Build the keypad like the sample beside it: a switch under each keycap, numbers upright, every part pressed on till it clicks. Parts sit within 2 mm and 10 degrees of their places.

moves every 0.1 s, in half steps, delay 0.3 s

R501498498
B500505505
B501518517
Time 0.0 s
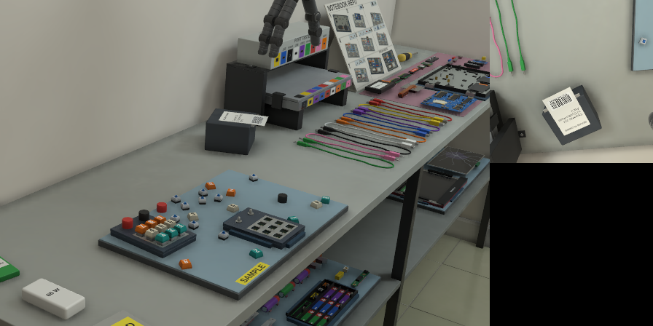C522 R531591667501600499437500422152t500408677i515590678m485590678e634474691

B502534532
R490498486 B503546543
B502549547
B502543542
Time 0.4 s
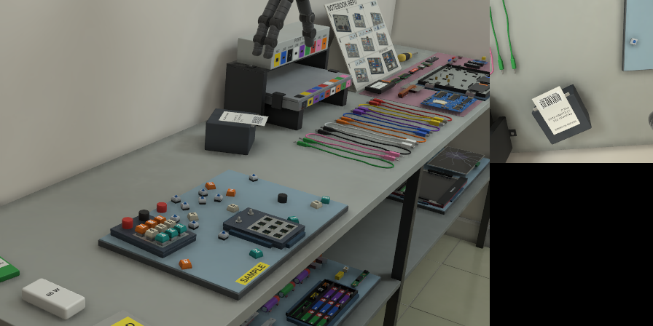C522 R521591656500600498440499420152t500408677i515590678m485590678e621475684

B502530530
B501514514
hold
hold
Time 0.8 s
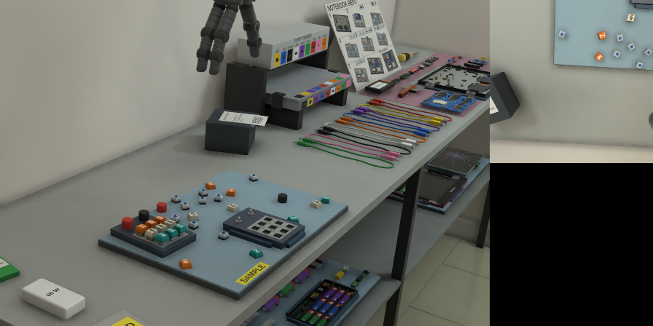C522 R494591621502600500450501413152t500408677i515590678m485590678e594474664

hold
hold
hold
hold
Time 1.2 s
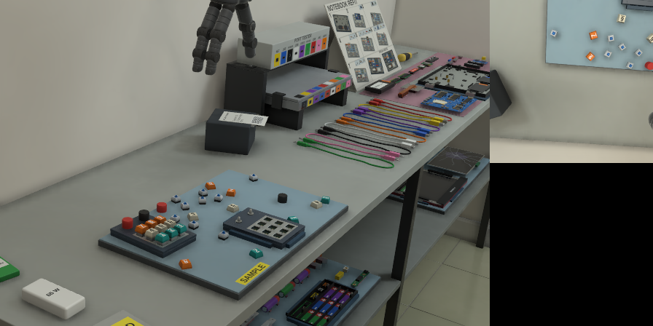C522 R495591622501600499451499413152t500408677i515590678m485590678e592474663

hold
hold
hold
hold
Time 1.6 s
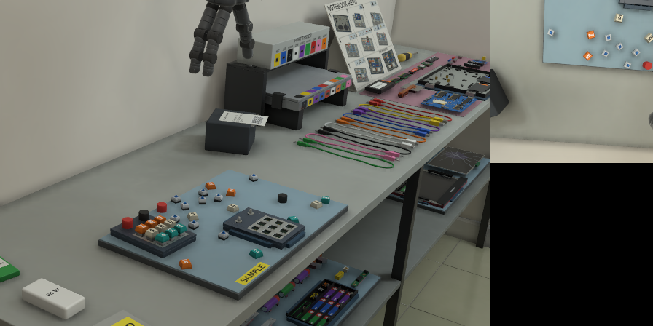C522 R494591620501600499451500413152t500408677i515590678m485590678e592474663

hold
hold
hold
hold
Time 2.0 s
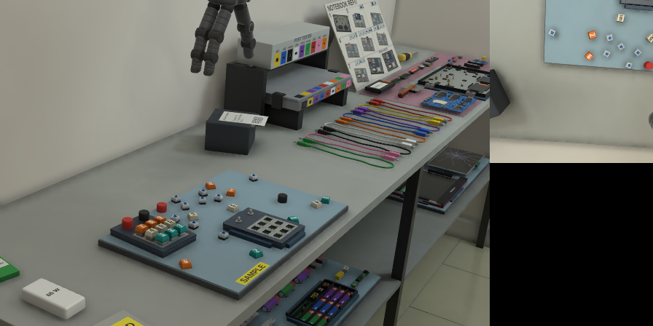C522 R494591621501600499451500413152t500408677i515590678m485590678e592474663

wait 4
R502498498t500501500i500499500m500499500
R506502499500492500500t500509500i500491500m500491500
R510506501500484500500t500512500i500488500m500488500
R512512503500478500500t500511500i500489500m500489500
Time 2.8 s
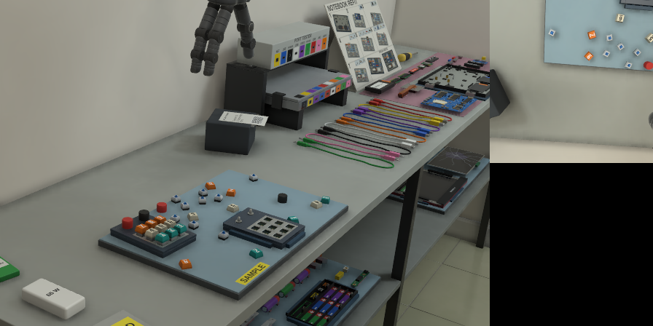C522 R494591621501600499451500413152t500408677i515590678m485590678e592474663

R515516505500474500500t500509499i500490499m500490499
R517520506502470500500t500507500i500489500m500489500
R521524506502468500500t500506500i500489500m500489500
R523530506500464500500t500506500i500488500m500488500e507506511
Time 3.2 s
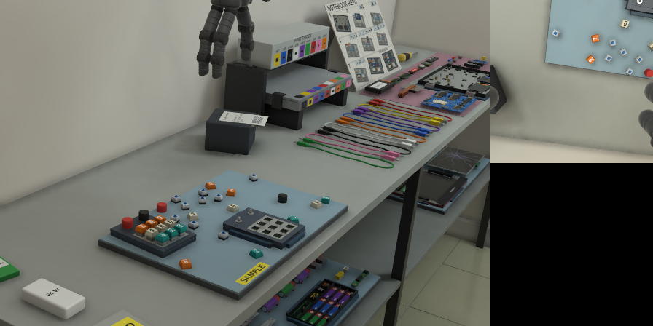C522 R496593622501600499462499408134t500421677i515577679m485577679e593475664

R523536508500462502500t500507500i500489500m500489500e509508513
R523538510500460502500t500507500i500489500m500489500e507510513
R525544509500460500500t500508500i500488500m500488500
R525546507500458500500t500508500i500488500m500488500
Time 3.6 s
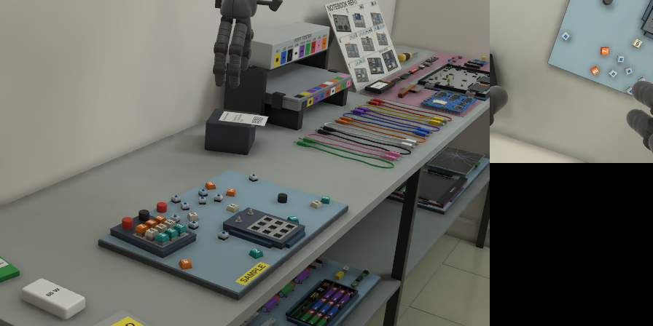C522 R500599624501600499485500401112t500429677i515564678m485564678e595475666

R523550508502458500500t500509500i500488496m500488496
R523550508502460500500t500509499i500488489m500488489
R523552508500462500500t500509500i500487483m500487483e504550534
R523552508500464502500t500509500i500489486m500489486e506556538
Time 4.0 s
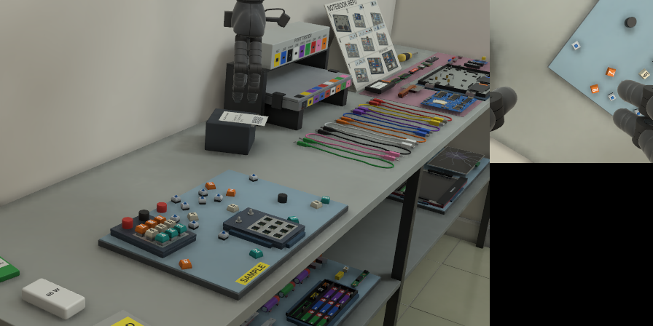C522 R505609626501600500515500401089t500438677i515550678m485550678e596478669

R521554510500466502500t500512493i500490492m500490492e503546528
R519552506500468500500t500512488i500490497m500490497e500544524
R519548504500472500500t500511484i500488499m500488499e501556528
R515546505500476500500t500512488i500495500m500495500e500550524
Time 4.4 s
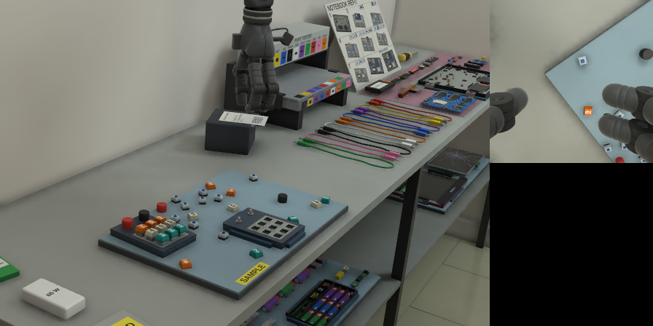C522 R510621629500600500542500409061t500449677i515533661m485533661e597486674

R510540503500480500500t500510493i500495500m500495500e497536514
R506532501t500508497i500497500m500497500
R504526498t500506499
R502514498t500505500i500498500m500498500
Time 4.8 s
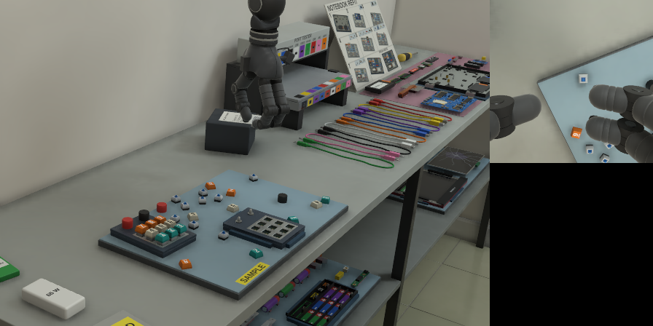C522 R513631630500600500559499419035t500466660i515523660m485523660e597495679

Rt500506500
hold
Rt500501500
Rt500503498i500496498m500496498
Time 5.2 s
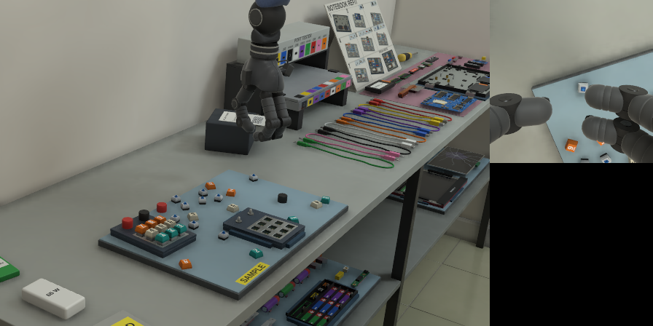C522 R513636630500600500561499421024t500473658i515520660m485520660e596497679

Rt500502500i500500501m500500501
R500496496t500504499i500497499m500497499
R501496494t500501501i500502501m500502501
Rt500500501
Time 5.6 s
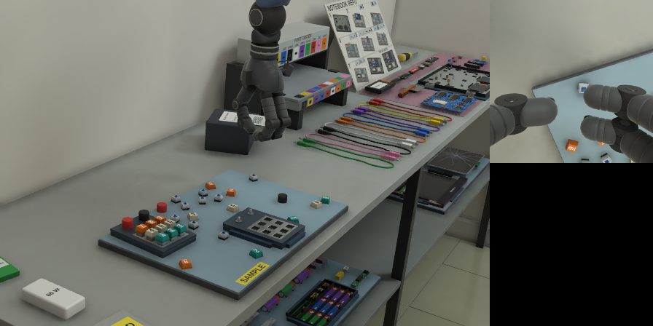C522 R513636630500600500561500421018t500478657i515518659m485518659e596497679

hold
R500496498
hold
R500498496t500501500i500499500m500499500
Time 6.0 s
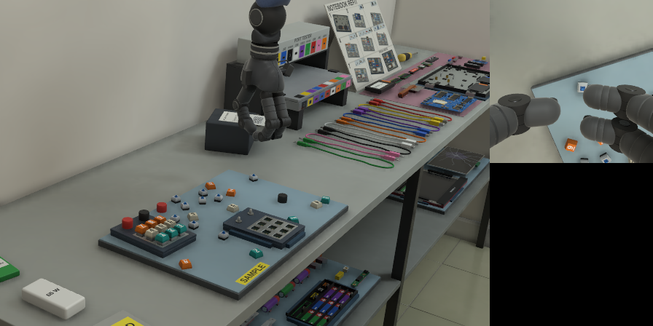C522 R513636630500600500561500421018t500479658i515520660m485520660e596497679

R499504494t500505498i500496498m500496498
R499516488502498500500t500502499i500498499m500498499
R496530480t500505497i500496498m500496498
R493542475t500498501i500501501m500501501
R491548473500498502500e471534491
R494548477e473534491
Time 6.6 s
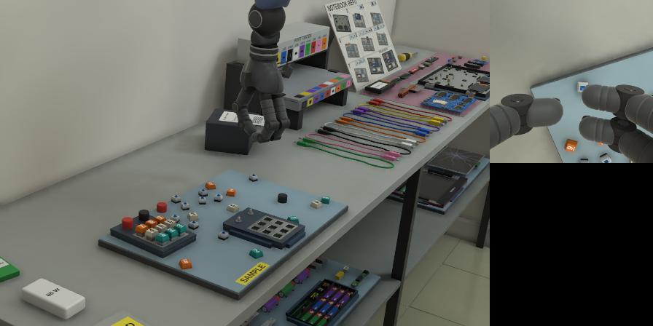C522 R513638629500600500562500421013t500482657i515517659m485517659e594499678

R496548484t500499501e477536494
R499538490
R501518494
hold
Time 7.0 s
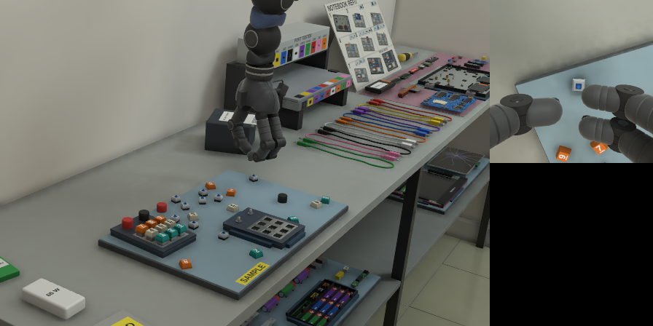C522 R511649624500600500562500422015t500480658i515518660m485518660e588506676

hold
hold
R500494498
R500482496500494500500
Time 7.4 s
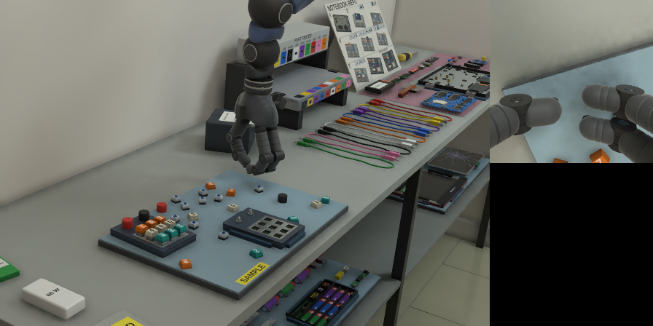C522 R511653624500600500562500422015t500480658i515518660m485518660e587508676

R501472492500486500500
R504474483500472500500
R510486477500456498500
R511492471502440498500e486478479
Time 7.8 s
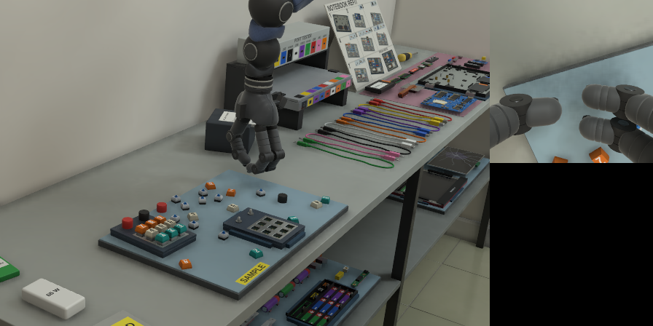C522 R511651623499600500564500424015t500480658i515518660m485518660e588505676

R511494467502430500500e489492487
R512494463500426500500e494510499
R514498464500426500500
R512498465500426500500
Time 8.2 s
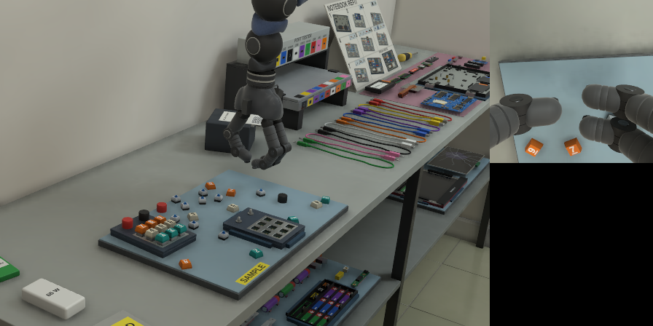C522 R513648619500600500587500450015t500480658i515518660m485518660e586501673

R512498465502426500500
R512498463502426500500
R510500465500426500500e486498485
R511502469500434498500e492518501
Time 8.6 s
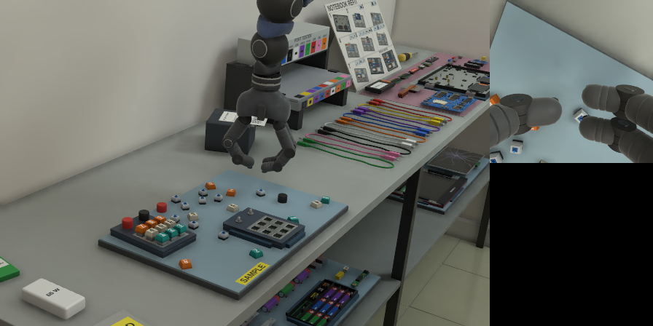C522 R515648612500600500600500502015t500480658i515518660m485518660e584500670

R509504475500446500500
R508514481500460500500
R507524485500472500500
R503518490500486500500
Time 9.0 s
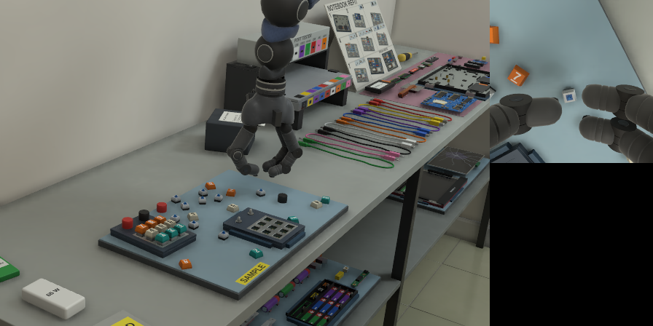C522 R518649605500600500587500550015t500480658i515518660m485518660e582501668

hold
R500498498
R502498498500500500500
hold
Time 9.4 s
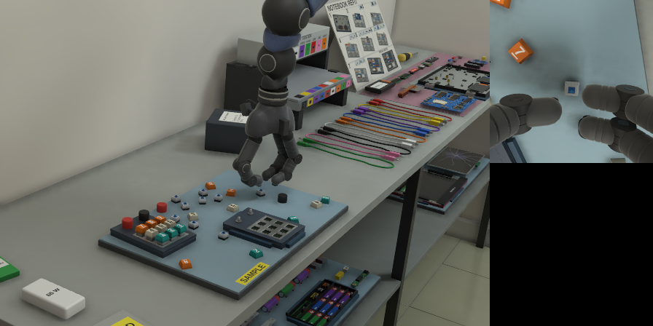C522 R518653603500600500577500564015t500480658i515518660m485518660e580502667

R500502498
R500506498
R502510498
R502510498
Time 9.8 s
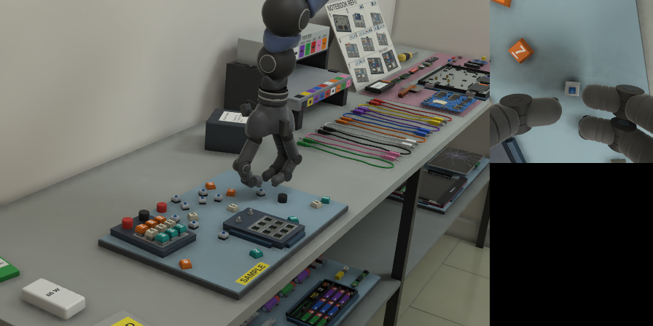C522 R518653603500600500577500564015t500480658i515518660m485518660e580503667

R502510498
R502508496
R502508496
R502508498
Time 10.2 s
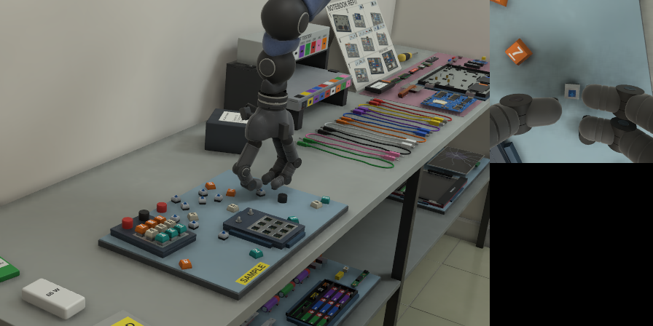C522 R518655603500600500577500564015t500480658i515518660m485518660e579504667

R502506498
R500504498
R500504498
R500504498
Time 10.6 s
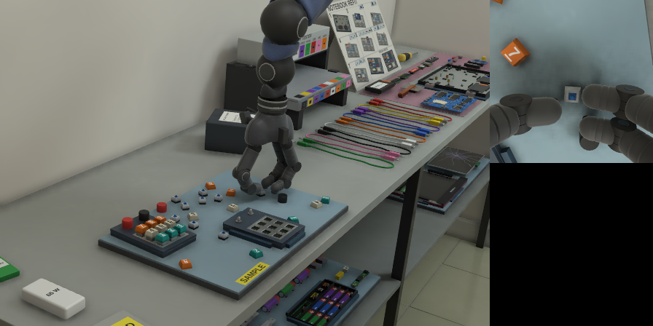C522 R519657603500600500577500564015t500480658i515518660m485518660e579506667

R502504498
R502502498
R502502498
R500502498
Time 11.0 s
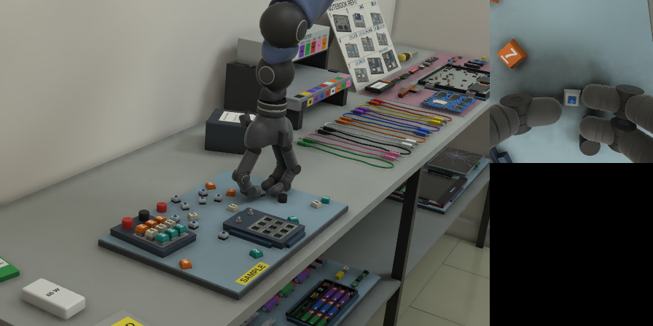C522 R518659603500600500577500564015t500480658i515518660m485518660e578507667

R500504498
R500504496
R500498498
R502498498
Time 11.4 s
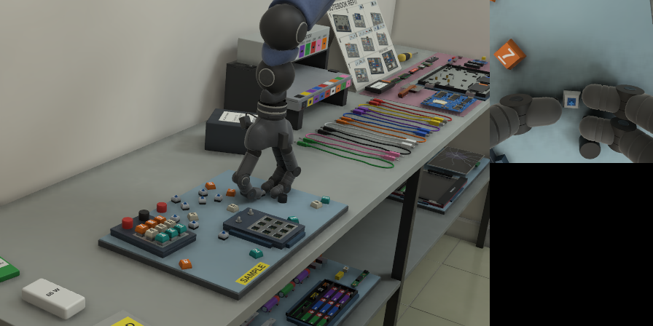C522 R518660603500600500577500564015t500480658i515518660m485518660e578508667

R502498498m500500501
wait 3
R500492496
R500486496
hold
hold
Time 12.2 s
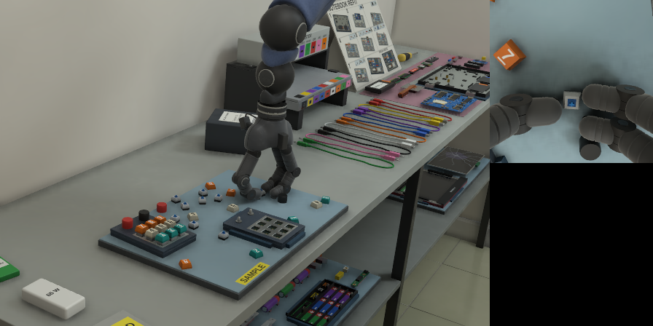C522 R518660603500600500577500564015t500480659i515518660m485518660e578508667

hold
Rt500504500i500496500m500495500
Rt500505500i500495500
Rt500505500m500494499
Rt500504500i500495500m500494499
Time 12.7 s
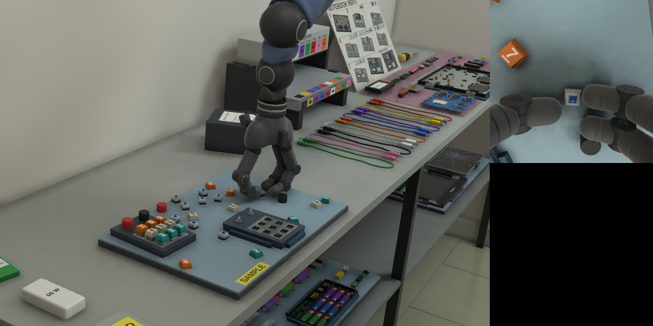C522 R518658603500600500577500564015t500480659i515518660m485518660e578507667

Rt500499500i500500501m500495500
Rm500495500
Rt500501499i500499499m500501500
Rt500504498i500497498m500500499
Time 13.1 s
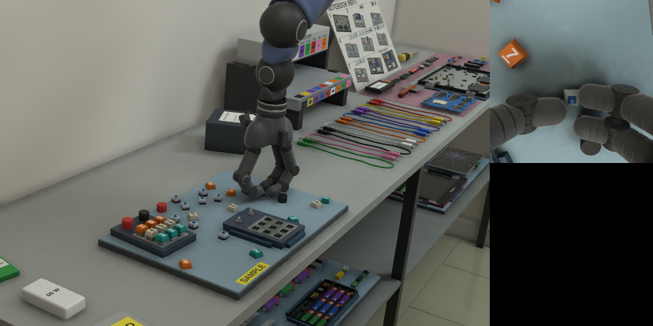C522 R518658603500600500577500564005t500485659i515514661m485511660e578507667

Rt500506497i500495497m500499498
Rm500497498
R502490496
R501460494502498500500i500494497
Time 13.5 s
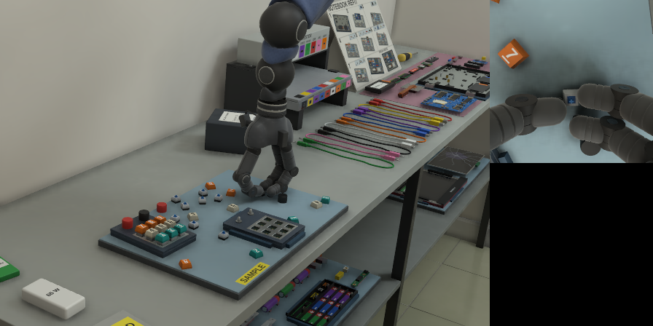C522 R518659603500600500577500564005t500485659i515514661m485509660e578507667

R501430488502496500500
R502440466500492500500i500493497
R506468443500488500500
R508492423500482498500e463492458
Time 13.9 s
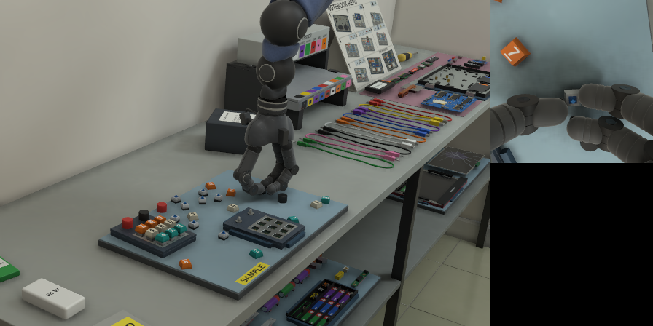C522 R518654603500600500576500565003t500485658i515515661m485507658e580502667

R507494413500478498500
R508498407500478500500
R510500406500478500500
R510504419500480500500
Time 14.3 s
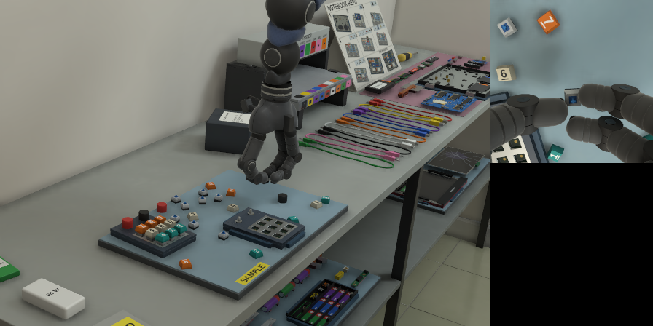C522 R520648591500600500569500572003t500485658i515515661m485507658e574498659

R507508433500484500500
R505520453500490500500
R503530472498494500500e480524484
R503524488
